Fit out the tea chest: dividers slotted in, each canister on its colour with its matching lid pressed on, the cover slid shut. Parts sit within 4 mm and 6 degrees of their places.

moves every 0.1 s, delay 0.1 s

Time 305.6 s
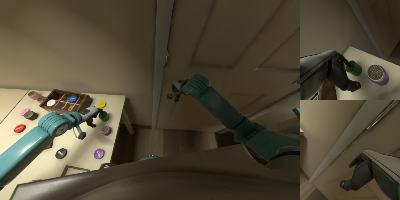C556 R536619337500600501496499600033t516514624i515579625m506544574e593596272 L429640310500600503466503406038t515489625i515416625m506457574e384586223 E491557

L497516494496499501500
Li500502501
hold
Li500504501
hold
L500506503i501505501
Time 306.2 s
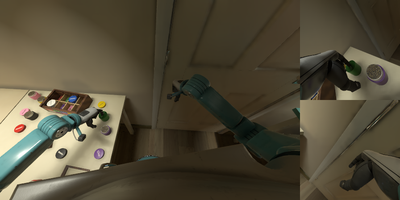C556 R536619337500600501496499600033t516514624i515579625m506544574e593597273 L429640310502600505466505406038t515489625i514415625m506457574e384585222 E491557

L504490515
L506483521495498502500
L505487517498494501500i500500499
L504498509499490500500i500498500
L502505507500486500500i500497500
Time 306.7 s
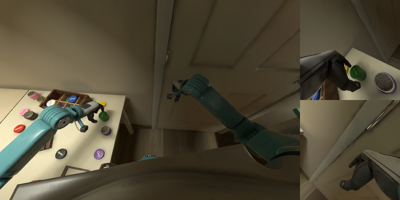C556 R536619337500600501496499600033t516514624i515579625m506544574e593596272 L431635315500600500472500404036t515489625i515420626m506457574e388589230 E491557

L502506507500486500500i500498500
L502506506500487500500
L502506504500491501500
L501509502
L500511500
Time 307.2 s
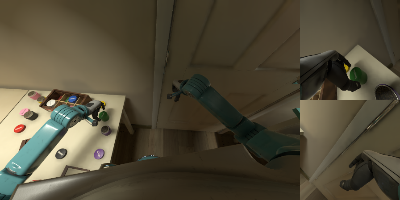C556 R536619337500600501496499600033t516514624i515579625m506544574e594596272 L432638319500600500492500400037t515489625i515417626m506457574e395595230 E491557

L500512500
L500509500
hold
hold
hold
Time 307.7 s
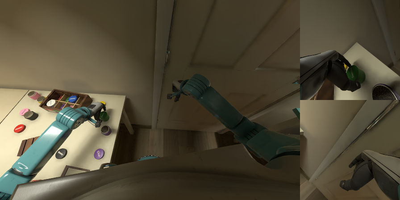C556 R536619337500600501496499600033t516514624i515579625m506544574e594596272 L432643319499600500492500400037t515489625i515417626m506457574e396596230 E491557

Lt500496500i500505500
hold
Lt500496500i500505500
Lt500496500i500505500
Lt500496500i500505500
Lt500496500i500502500
Lt500497499i500504499
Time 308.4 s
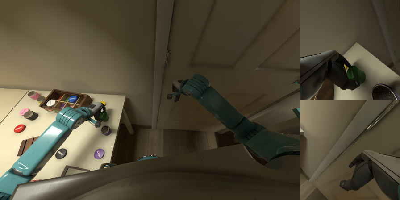C556 R536619337500600501496499600033t516514624i515579625m506544574e594596272 L432643319499600500492500400029t515484625i515424626m506457574e396596230 E491557

Lt501492499i501509499m500500497
Lt501488498i501513498
Lm500500497
L500493500t501486498i501513498m500500497
L500481500m500500497
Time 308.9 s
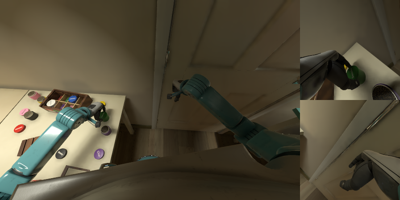C556 R536619337500600501496499600033t516514624i515579625m506544574e594596272 L432642319499600500492500400028t515483624i515425625m506457570e396596230 E491557

L495467502500498500500m500500497
L489456505500496500500m500500497
L479455510500492500500
L469463514499488499500m500500497
L460474518499485499500
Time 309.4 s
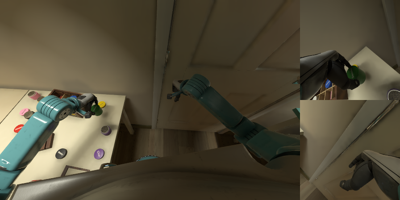C556 R536619337500600501496499600033t516514624i515579625m506544574e594596272 L424622322500600500503500400028t515483624i515425626m506456566e391591235 E491557

L454485520500483500500
L452494522500482500500m500499498e494492512
L451498522500482500500
L450499522500482501500
L451500522500481501500
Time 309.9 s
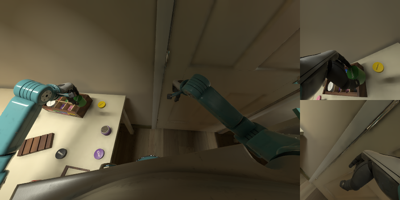C556 R536619337500600501496499600033t516514624i515579625m506544574e594596272 L399618334500600499534499406028t515483624i515425626m506456563e388587242 E491557

L451500522501481500500
L451500522501482500500
L451501522500482501500
L451500523500481501500
L458504520500484501500
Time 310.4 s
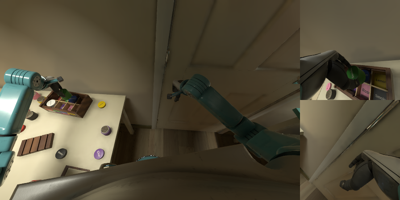C556 R536619337500600501496499600033t516514624i515579625m506544574e594596272 L373618346501600499563499422028t515483624i515425626m506456563e391583255 E491557

L469511514501488501500
L482513508501493501500
hold
L499502501
L501501500500500501500
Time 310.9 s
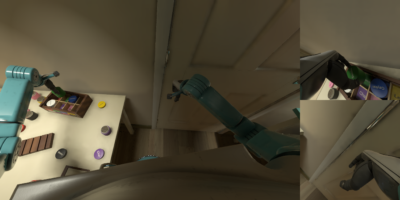C556 R536619337500600501496499600033t516514624i515579625m506544574e594596272 L364622350501600500572500430028t515483624i515425626m506456563e393582260 E491557

hold
hold
hold
hold
L500509499
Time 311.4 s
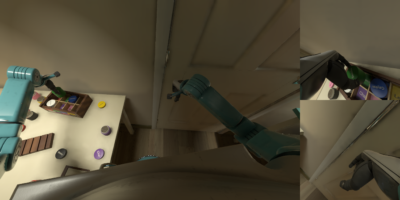C556 R536619337500600501496499600033t516514624i515579625m506544574e594596272 L365622350500600500572500430028t515483624i515425626m506456563e393582260 E491557

L499519498500500499500
L500524499
L500522501
L500523501
L500525500
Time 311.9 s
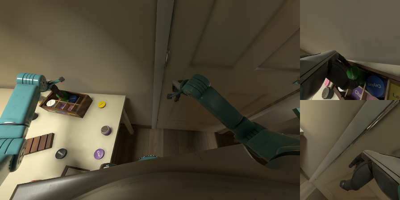C556 R536619337500600501496499600033t516514624i515579625m506544574e594596272 L364633350501600500572499430028t515483624i515425626m506456563e395584260 E491557

L500522500
L500517500
L500509500
hold
L500502499t500487498
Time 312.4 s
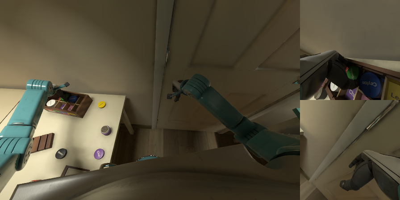C556 R536619337500600501496499600033t516514624i515579625m506544574e593596272 L364640350501600500572500430028t515483624i515426625m506456563e397585261 E491557

hold
hold
E508500
E532500
E565500
E596500
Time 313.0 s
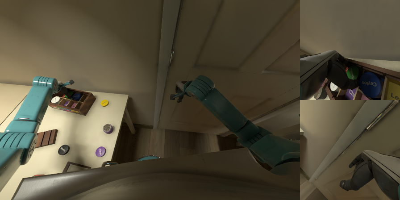C556 R547619332500600501507499600033t516514624i515579625m506544574e597596262 L378640364501600500563500423028t515483624i515426625m506456563e401585273 E497557

E615500
E615500
E597500
E564500
hold
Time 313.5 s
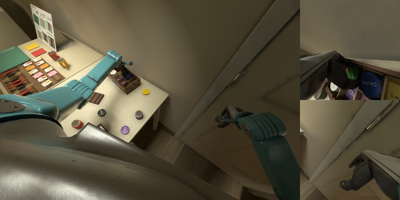C556 R591619293500600501558499582033t516514624i515579625m506544574e597596207 L464640409501600500514500401028t515483624i515426625m506456563e435585319 E529557

hold
hold
hold
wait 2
Lt499489498i501511498
Lt500495499i501505499
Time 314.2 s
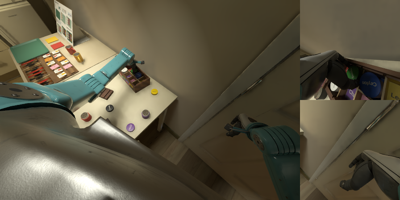C556 R594619289500600501561499579033t516514624i515579625m506544574e596596203 L472640410501600500509500400028t515483624i515425625m506456563e439585322 E531557

Lt500501500i500499500
hold
Lt501501500i500498500
Lt500502500i500497500
Lt500503500i500495500
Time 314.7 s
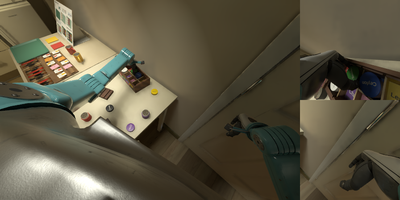C556 R594619289500600501561499579033t516514624i515579625m506544574e596596203 L472640410501600500509500400031t515486624i515425625m506456563e439586322 E531557

Lt500503500i500494500
hold
Lt501500500i500494501
L499500500i500494501
L499488500t500499500i499493501
L499473500i500494500
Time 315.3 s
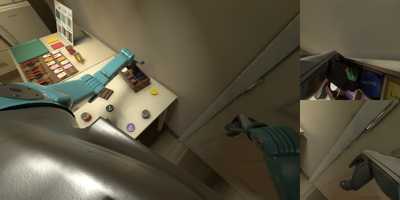C556 R594619289500600501561499579033t516514624i515579625m506544574e596596203 L472639410501600500509500400035t515488624i515421626m506456563e439585322 E531557

L497469495500501500500t500499500i500499500m500501503
L493476486500502500500i500502499m500500506
L487487472499504500500i500503500m500502507e466503485
L481495461499506500500m500500506e455504476
L478499453500507500500i500501500m500500505
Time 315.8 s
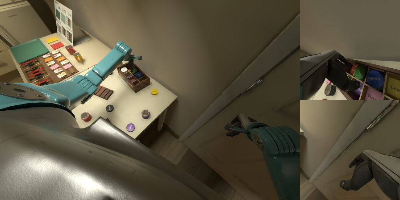C556 R594619289500600501561499579033t516514624i515579625m506544574e596596203 L468628402501600500505500400034t515487624i515419625m506457569e424586316 E531557

L477500451500507500500m500499504
L477501451499507500500
L478501451499506500500
L478501451499506500500
L477500451499507500500
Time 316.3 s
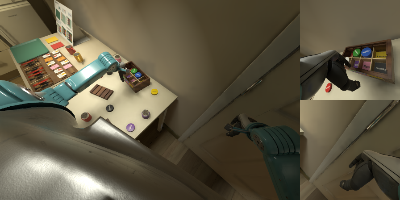C556 R594619289500600501561499579033t516514624i515579625m506544574e596596203 L456628377501600500493500400034t515487624i515420625m506456574e400583298 E531557

L477500451499507500500
L477501451500507500500
L477501451500507501500
L477501451500507501500
L478506453499506500500
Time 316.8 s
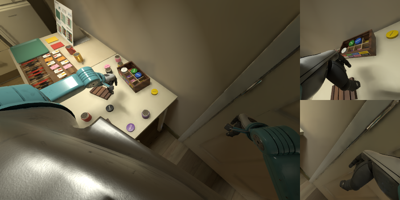C556 R594619289500600501561499579033t516514624i515579625m506544574e596596203 L444628352500600501481501402034t515487624i515420625m506456574e385574274 E531557

L479513456499506500500
L484521468
L491527483500502501500
L497522494
L500510498
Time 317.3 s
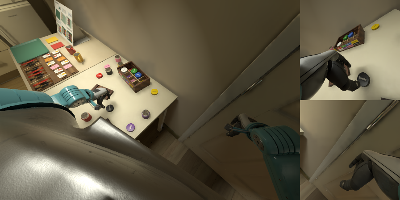C556 R594619289500600501561499579033t516514624i515579625m506544574e596596203 L436637336500600500474500404034t515487624i515420625m506456574e384572258 E531557

hold
hold
hold
L500514500t500504500i500495500
L500528500t500505500e505510502
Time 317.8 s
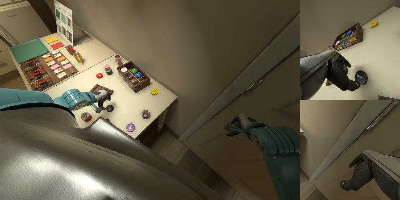C556 R594619289500600501561499579033t516514624i515579625m506544574e596596203 L436640335500600500473500404035t515488624i515419625m506456574e384573258 E531557

L500532500e507512502
L501526500500501499500e507511501
L501515499
L500506499
hold
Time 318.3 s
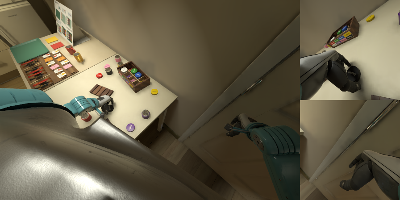C556 R594619289500600501561499579033t516514624i515579625m506544574e596596203 L436651335501600500473500404041t515492624i515415625m506456574e387578258 E531557

hold
Lt500494500i500505500
hold
Lt500494500
L499501500t500496500i500505500
Lt500496500i500505500
Li500505500
Lt500496500i500505500
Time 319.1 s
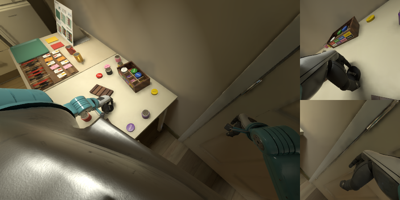C556 R594619289500600501561499579033t516514624i515579625m506544574e596596203 L436651335501600500473500404032t515486624i515421625m506456574e387577258 E531557

Lt500496500i500505500
Lt500496500i500505500
Lt500495499i501506499
Lt501488498i502512498m500500497
Lt501483497i502517496
L499494500i502516497m500500497
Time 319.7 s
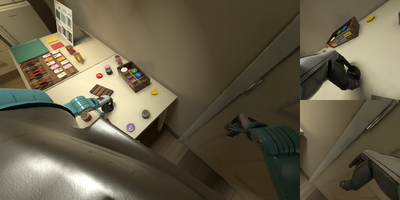C556 R594619289500600501561499579033t516514624i515579625m506544574e596596203 L436651335501600500473500404028t515483624i515425625m506456572e387577258 E531557

L499481501t501483497i502517497m500500497
L499467505500498500500t501482497m500500497
L498458511499496500500m500500497
L496457522499494500500
L493464535500491500500t502483497m500500497
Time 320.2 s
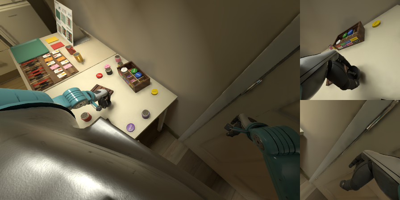C556 R594619289500600501561499579033t516514624i515579625m506544574e596596203 L435634340501600499478500403027t515483624i515425625m506456568e383571262 E531557

L491475544500488500500
L490487550500487500500e504503542
L489494552500486500500m500500497
L488498553500486501500
L489499553501486501500
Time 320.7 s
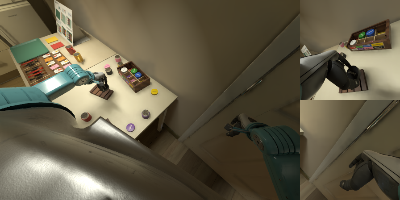C556 R594619289500600501562499579033t516514624i515579625m506544574e596596203 L430628365501600499501499400028t515483624i516425625m506456564e386573283 E531557

L489500553501486500500
L489500553501486500500
L489500553501486500500
L489500553501485500500
L489501553501486500500
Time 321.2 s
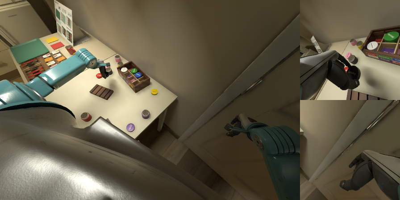C556 R594619289500600501562499579033t516514624i515579625m506544574e596596203 L424627393501600500527499404027t515483624i516425625m506456563e397575304 E531557

L490501553501486501500
L491502553501486501500
L493505545501488501500
L495512533501492500500
L498513519501495501500
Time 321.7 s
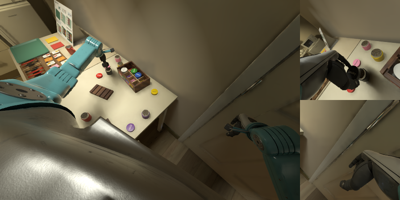C556 R594619289500600501562499579033t516514624i515579625m506544574e596596203 L419629417501600500548499412027t515483624i516425625m506456563e420574323 E531557

hold
hold
L501502500
hold
hold
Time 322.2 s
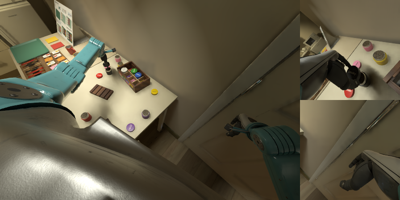C556 R594619289500600501561499579033t516514624i515579625m506544574e596596203 L420631419500600500549500413027t515483624i516425625m506456563e423574325 E531557

L501508499
L501516498500500501500
L501521498
L501520499501501501500
L500517499
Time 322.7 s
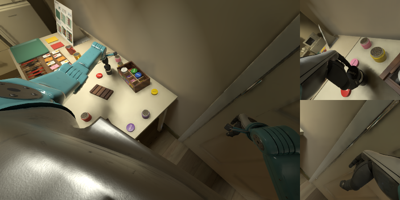C556 R594619289500600501561499579033t516514624i515579625m506544574e596596203 L420639419499600501549501413027t515483624i516425625m506456563e426576325 E531557

L500512500500500501500
L500506500
hold
hold
hold
